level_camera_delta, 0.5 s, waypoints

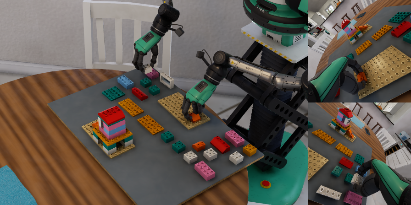R -19 1075 1589, 0 100 0, -85 0 -53, 27, tips 15 26 124, 23 68 125, 6 68 126, -10 43 56, -22 42 51. L 149 1121 1365, 0 100 0, 82 0 58, 26, tips 15 -27 124, 23 -68 125, 6 -68 124, -10 -43 56, -22 -42 51. Base. Camera 1162, 1 62 79, 100 -1 0

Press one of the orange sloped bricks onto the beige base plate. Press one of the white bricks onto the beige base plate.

R500500500500500500484t501509498i500495499m500496499r500499500l500500501 L503519499500498500486t505464484i498519494m499516493r500500500l500500500 B500501500
